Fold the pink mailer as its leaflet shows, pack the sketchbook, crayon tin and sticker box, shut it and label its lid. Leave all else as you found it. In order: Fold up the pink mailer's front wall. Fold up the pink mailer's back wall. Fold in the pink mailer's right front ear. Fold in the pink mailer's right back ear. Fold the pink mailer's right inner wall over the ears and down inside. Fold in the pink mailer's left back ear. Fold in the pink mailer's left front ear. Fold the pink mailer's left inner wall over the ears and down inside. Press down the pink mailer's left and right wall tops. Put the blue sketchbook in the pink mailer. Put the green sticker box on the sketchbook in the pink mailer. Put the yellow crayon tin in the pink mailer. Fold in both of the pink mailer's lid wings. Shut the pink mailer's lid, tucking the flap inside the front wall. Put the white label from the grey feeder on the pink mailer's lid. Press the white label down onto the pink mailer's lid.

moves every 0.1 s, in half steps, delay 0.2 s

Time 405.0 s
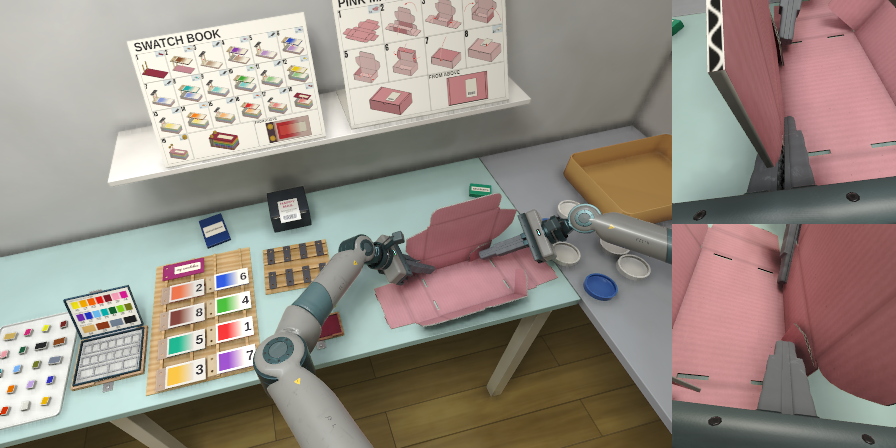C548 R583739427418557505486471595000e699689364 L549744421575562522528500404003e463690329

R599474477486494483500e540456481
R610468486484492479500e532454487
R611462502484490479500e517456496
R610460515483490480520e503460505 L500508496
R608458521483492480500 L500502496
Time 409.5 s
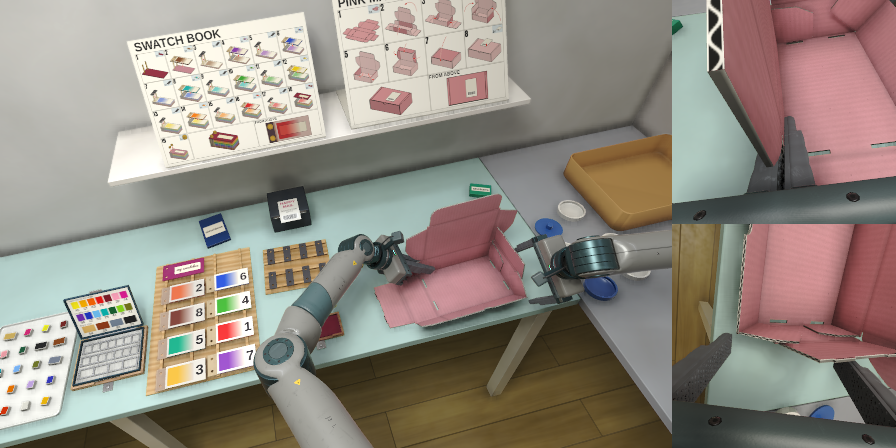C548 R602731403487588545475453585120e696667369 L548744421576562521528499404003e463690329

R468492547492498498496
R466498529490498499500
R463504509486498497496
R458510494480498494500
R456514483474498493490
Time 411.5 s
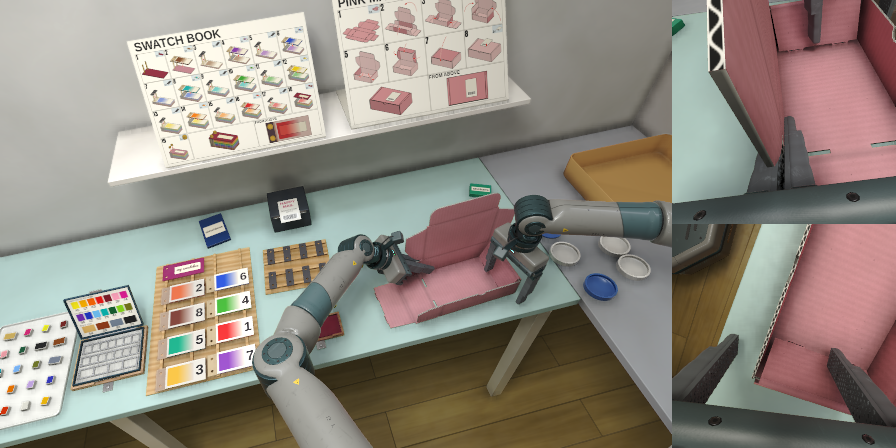C548 R593741403499600500451500587105e675668380 L548744421575562522528500404003e462690329

R520500516501454497500
R518498517501452497500
R516498518500452500500
R513498520500454500500
R510500522500454500495
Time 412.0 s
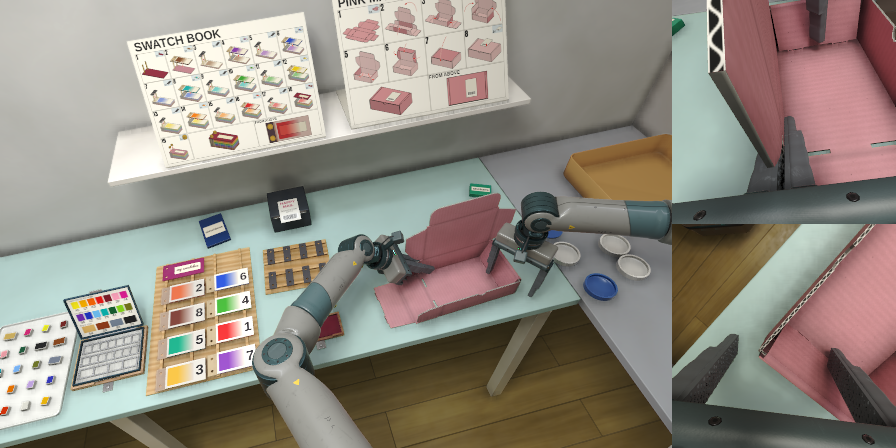C548 R598741406500600500421500562105e678668379 L548744421575562522529500404003e462690329

R503500524502454499500
R499500524502454499490
R496498524502452499500
R494498523500452500489
R490498521500452500500
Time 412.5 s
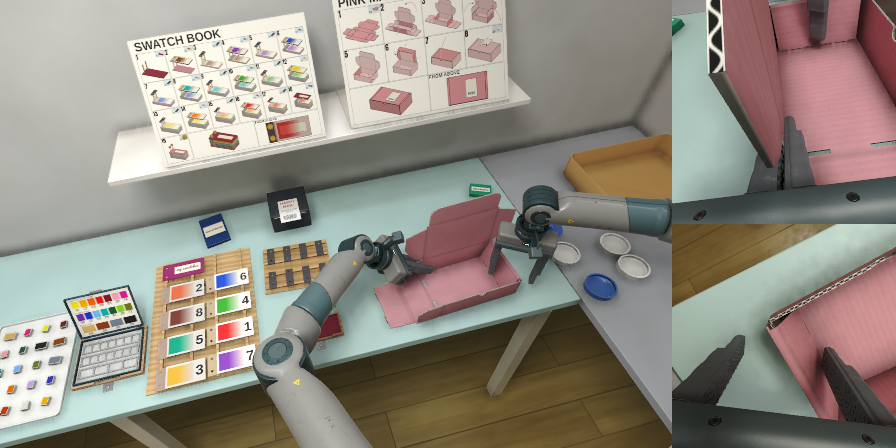C548 R599741411499600500405499531090e678668379 L548744421575562522529500404003e462690329

R487500520502454499486 L500508496
R485500517502454499500
R484500515502454499485
R483500511502452499500
R485498510502456499485e478496507
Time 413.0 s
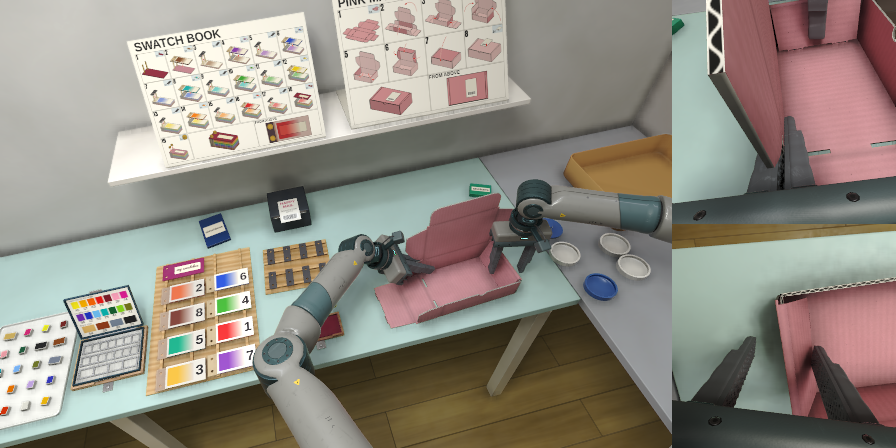C548 R596741416499600500400499495053e675668380 L548744421575562522528500404003e462690329

R492498503500468500500e484494505
R502496499
R505496497
hold
hold
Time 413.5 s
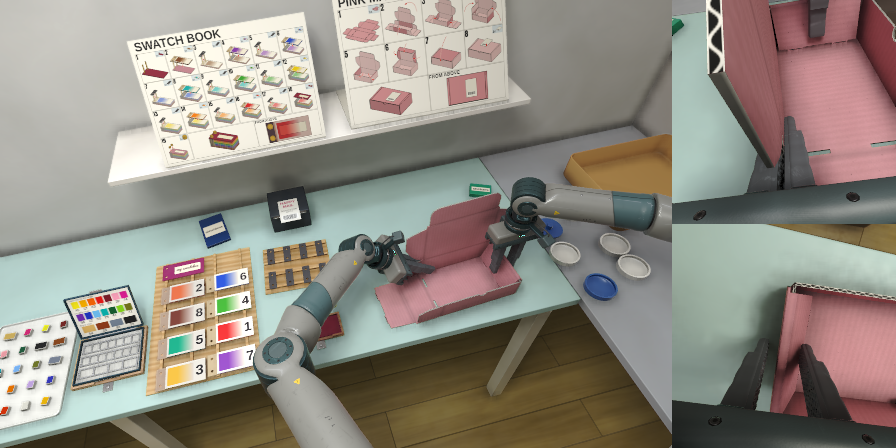C548 R595741417499600500404499471036e672667381 L548744421575562522528500404003e463690329

R502498499501500497464
hold
hold
hold
hold
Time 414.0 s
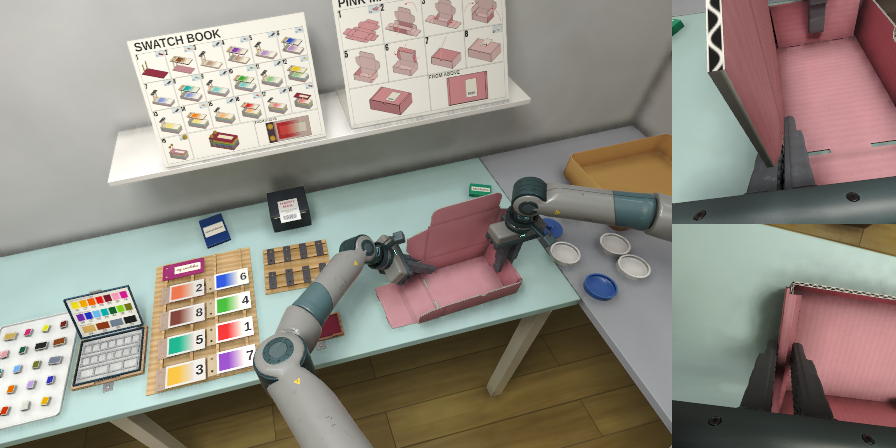C548 R595740417499600500404499471010e672667381 L549744421575562522528500404003e463690329

hold
R499508498 L491494489497500514540
R499514498 L481482479494500523540
R499516498 L459474469494500523529
L437472465e459456477
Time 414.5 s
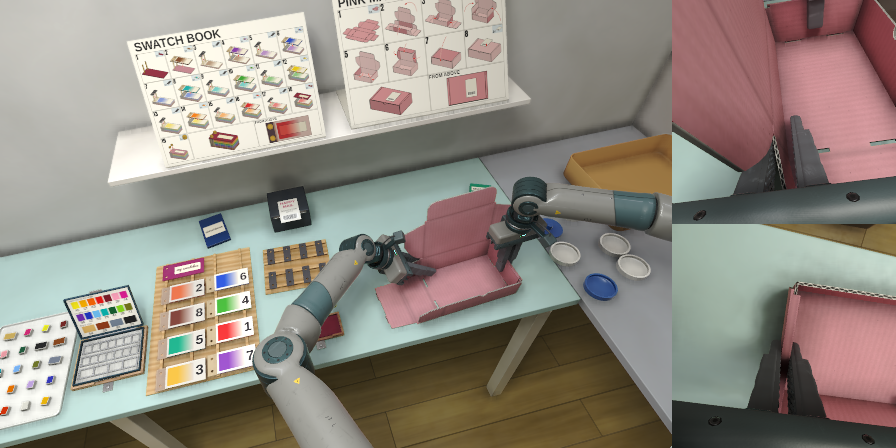C548 R595740417500600500404500471008e672667381 L548744420573565522529500404032e462689329

L419478462e447476462
L419480462e445484455
L448486453506500498500
L486492445512500497500
L527496442517500494500
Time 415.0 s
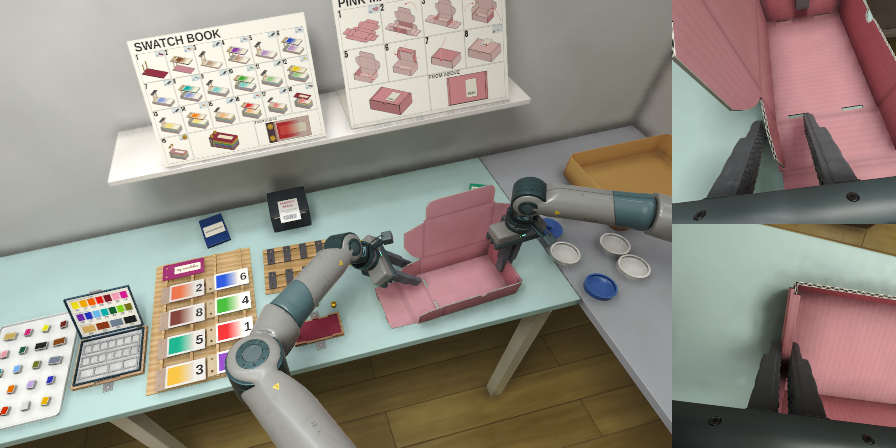C548 R595740417500600500404500471008e672667381 L534739413568571521529500404046e453680324

L556498450519500493500
L575498473519500493500
L583500499520500494500
L574502531520500494500
L559506550520498494500
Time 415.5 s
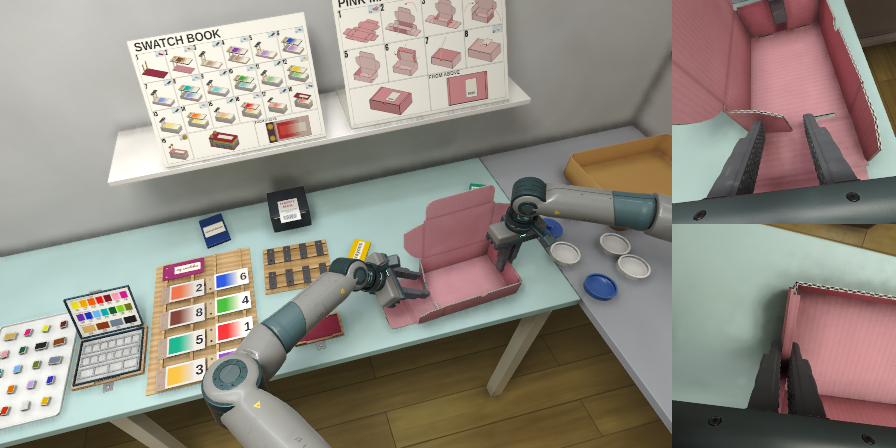C548 R595740417500600500404500471008e672667381 L542738403570565530530512405046e445680315

L540506551
L520504539
L508502523
L497498507503502501500
L475496476505510508500
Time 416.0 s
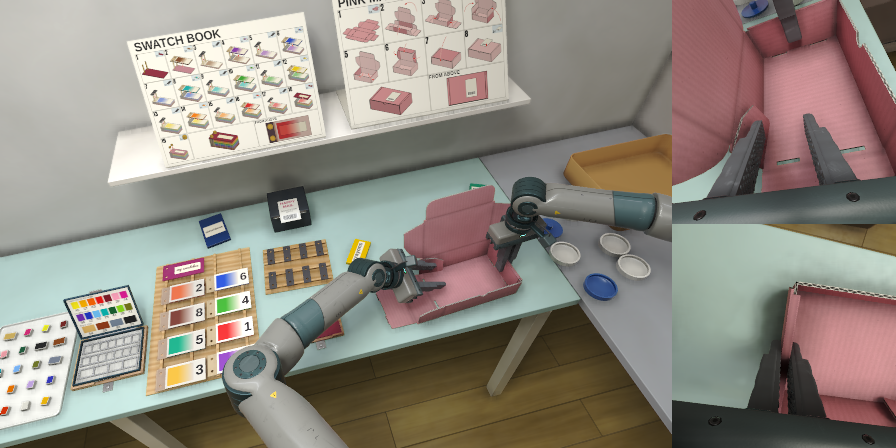C548 R595740417500600500404500471008e672667381 L551739412571559537531520407045e451685321

L449490443509518518500
L428488421512524523500e442464447
L421488410513528525460e439464439
L420490409512530526460
L422492408512530526462
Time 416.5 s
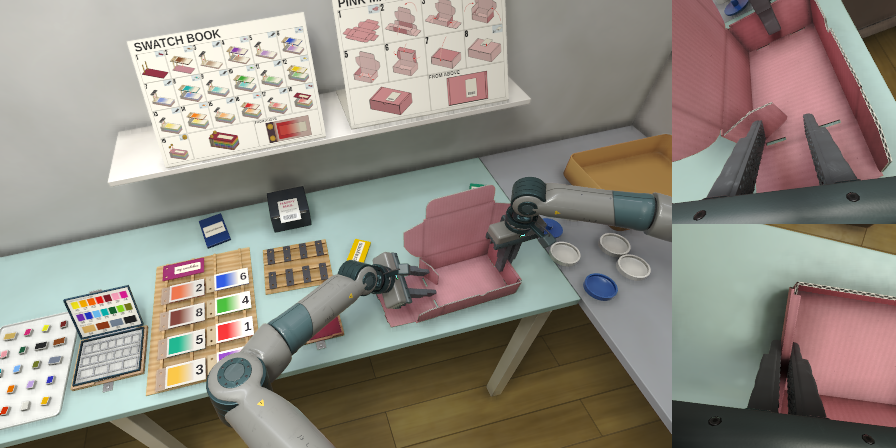C548 R595740417500600500404500471008e672667381 L543738403569564533519528406046e446682316

L435496402512530526500
L456498395511532524500
L493502393509532525500
L528508403508534523500
L566516443508534523500e524482541
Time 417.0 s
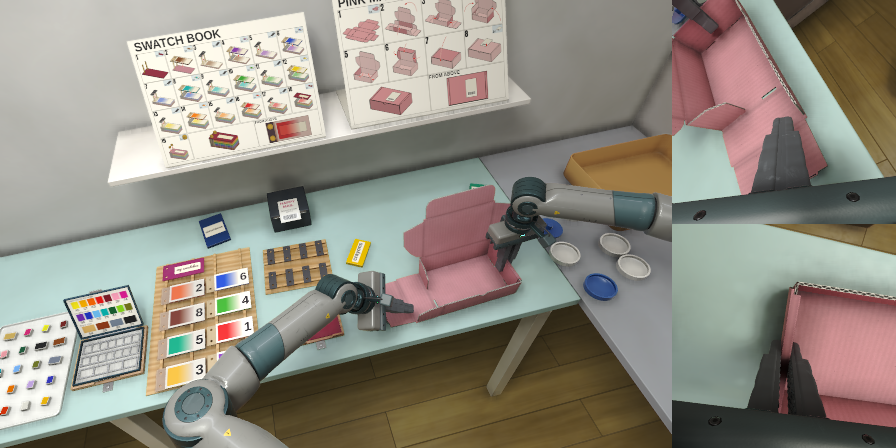C548 R595740417500600500404500471008e672667381 L529737383563573526492539408000e434676302

L583518492509534521500e555488581
L558510539513536520500e560490585
L520500572518536517500e550494567
L507492588522538512500
L519490592525538510500
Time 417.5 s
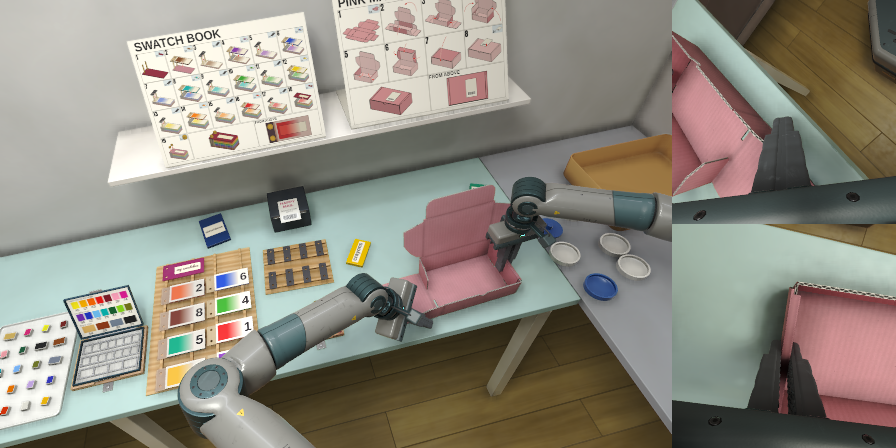C548 R595740417500600500404500471008e672667381 L540739378556581517464542417000e439672309

L547492577527538509500
L566494555527538509500
L581498522527538509500
L581502496526536507500
L560504485519524504500
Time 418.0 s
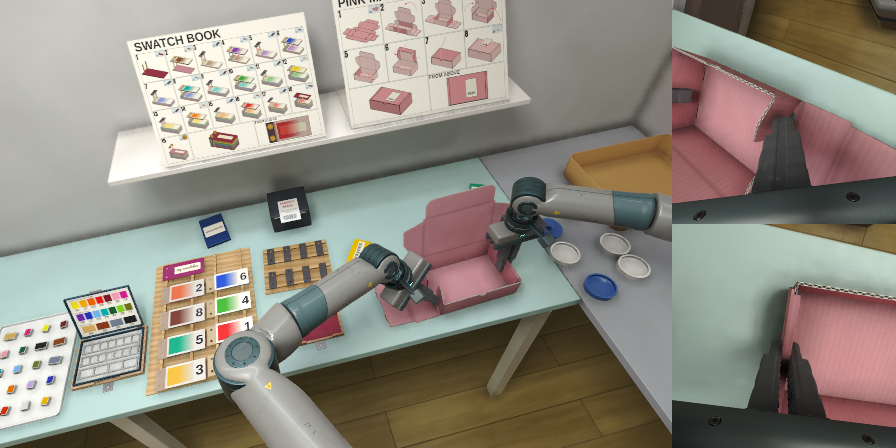C548 R595740417500600500404500472008e672667381 L548738393555582516439552440000e450673322

L531502489510512501500
hold
hold
hold
hold
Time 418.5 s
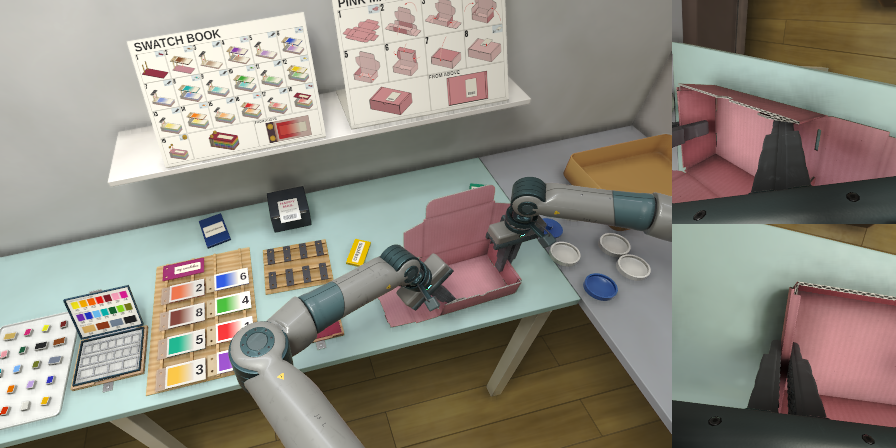C548 R595740417500600500404500471008e672667381 L557738392555582517431555454000e455674327

hold
L502500499
L503502501
hold
hold
L502500499
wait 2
L464492511504504500500
L427486523506510498500e467500471
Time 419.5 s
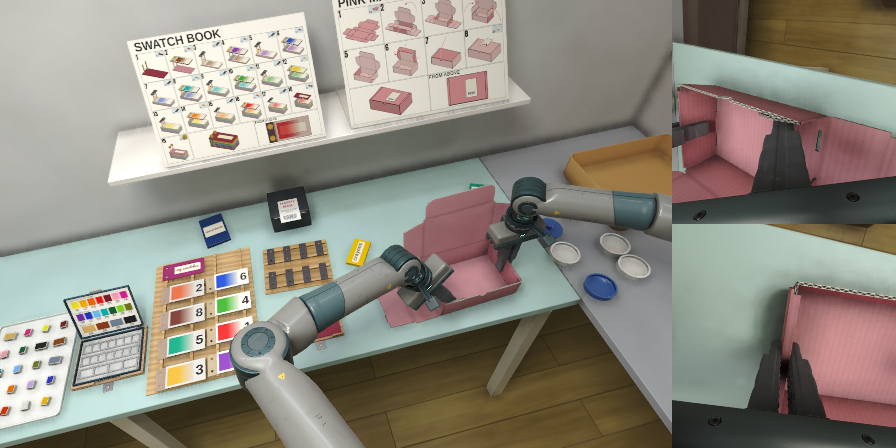C548 R595740417500600500404500471008e672667381 L557739392555582516431556454000e456674327

L395478522511512498500
L387472513511512498500
L387468499511512498500
R501514497 L388468489511514498500
R501508497 L388468481512514497500
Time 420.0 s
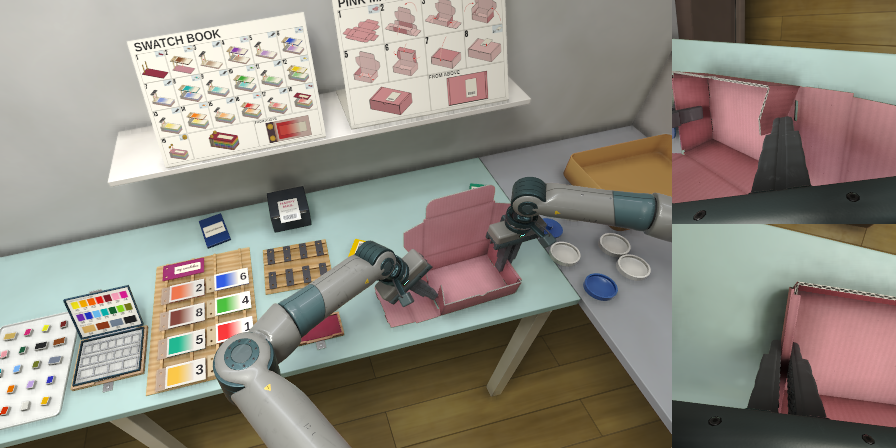C548 R595740417500600500404500471008e672667381 L543736395557581517429559461000e449674321

R501500497499500503500 L387468480512514497500
R503498498494500516500 L387466480511512498500e453500435
R508496497490500533500 L395468482511512498500e462496444
R512494500488500544500 L429490486
R514494500488502544500 L474512493
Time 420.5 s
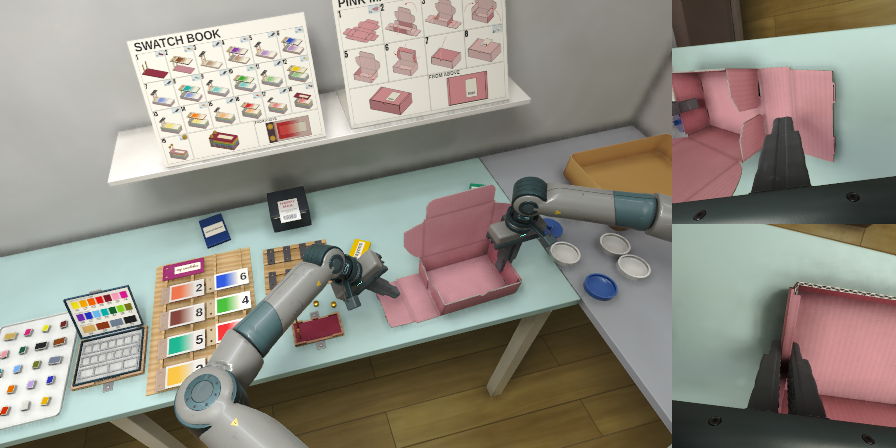C548 R595740417498600500404498471008e673667380 L519729393560578518427563474000e436675306

R508492502490502533500 L529518508
R504496502495500515500 L564510518
R496498498503500491500 L566490517499500503500
R492502495509500470500 L548478512497500509500
R488500493513500458500 L537482510494500520500
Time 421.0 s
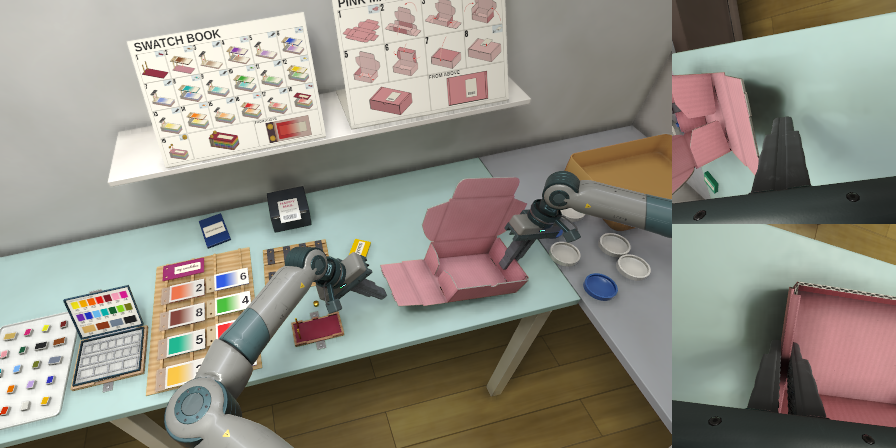C548 R597739418473596492408472473008e686673375 L515729393561577518426564478000e435676304

R487502494513500458500 L539494508490500533500
R491508497511500469500 L540488510489500538500
R496514498 L538476511488500541530e571418578
R501516497 L533468510488500541500e576416575
R503516498501500497500 L531468508488500541540e580426570
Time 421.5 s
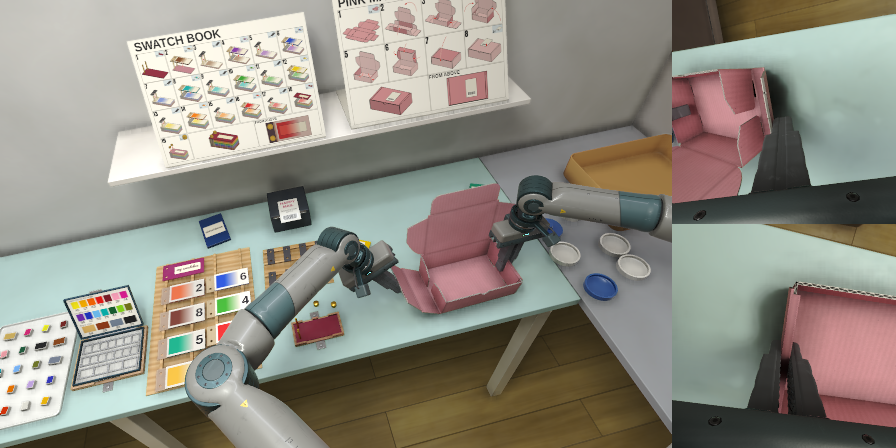C548 R595740417497600499404497472008e674668380 L524727395549586514417551475000e443668316

L538472511490500540527
L547480515490500537500
L554494518489500535500
L559512517490500533500
L559524517491500530500
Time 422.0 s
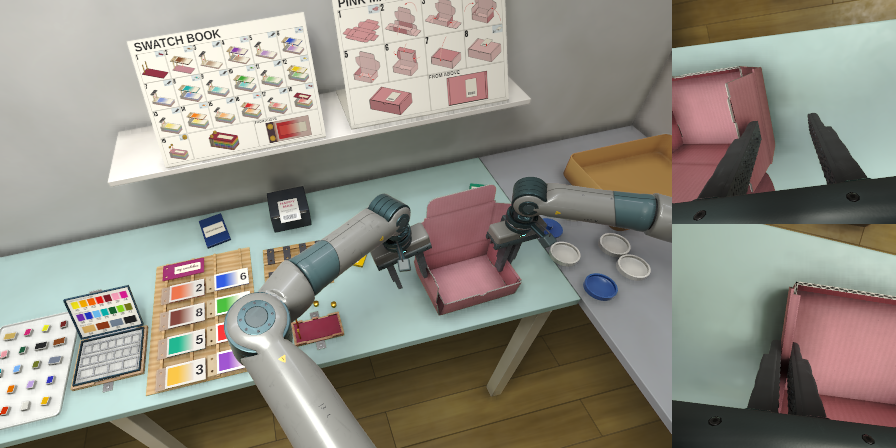C548 R595740417499600500404499472008e672668381 L532721398522597506407522472056e461652330

L555534515493500526500
L546548513
L537562510498500508500
L520566506
L507566500
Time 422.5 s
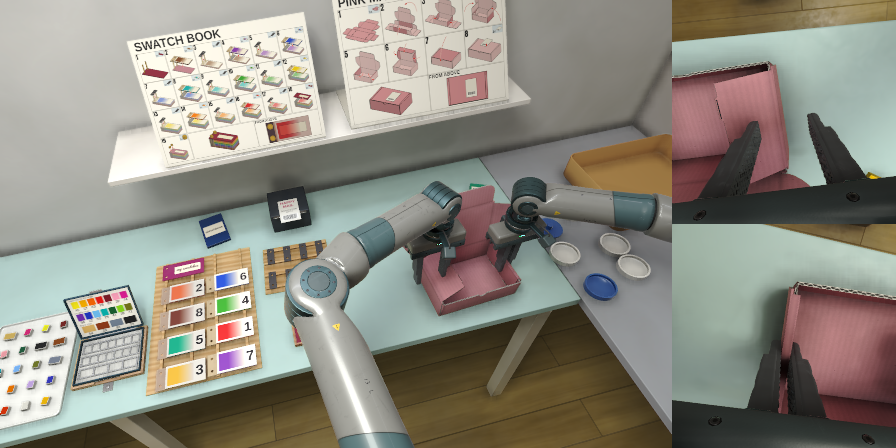C548 R595740417500600500404500471008e672667381 L544726401501600500404501471055e483649342

L499560498
L496558498500500500486
L493534497
L491514497
L491500497
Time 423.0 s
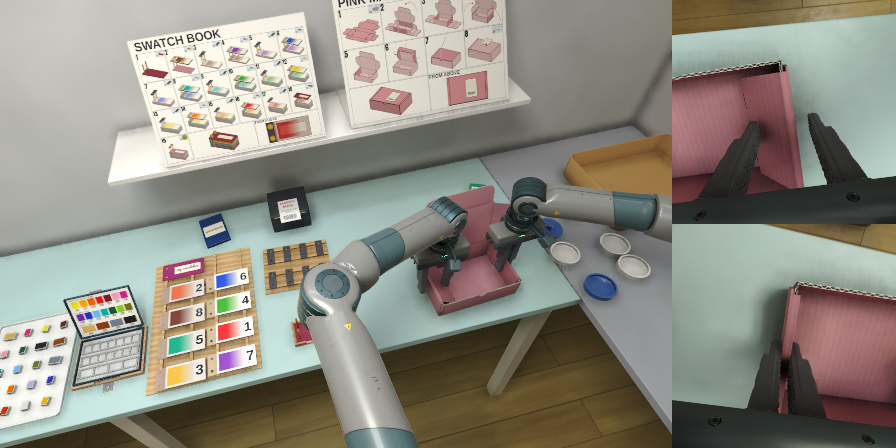C548 R595740417500600500404500471008e672667381 L546739402500600500404500472055e486657344

hold
hold
L496498498500500500460
L496498498500500500460
L496498498500500500472
